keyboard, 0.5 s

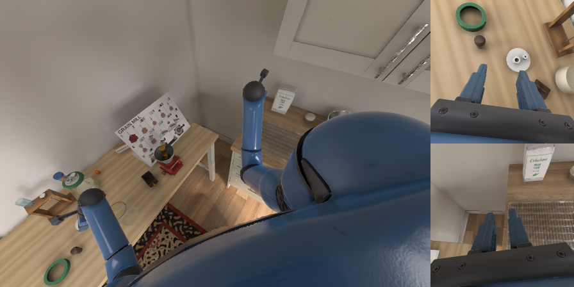R 196 480 625, 27 64 72, 94 0 -35, 23. L -595 739 100, -59 77 -24, -46 -7 89, 50. Base. Camera 893, -1 82 58, 100 1 0

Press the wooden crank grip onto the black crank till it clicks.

L> a36 f63 s82 k5 q3 j1
